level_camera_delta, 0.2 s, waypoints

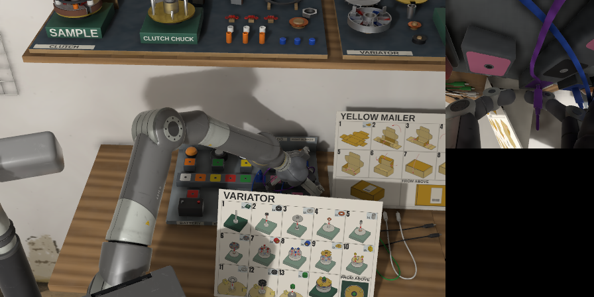R 268 1249 1304, 65 72 25, -29 -7 95, 13, tips 0 -19 158, 30 124 157, 0 17 160, -30 123 158. Base. Camera 2160, -2 64 76, 100 2 0

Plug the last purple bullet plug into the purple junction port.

R500500500500500500500t500501500i500500500m500500500r500503497 B500500500
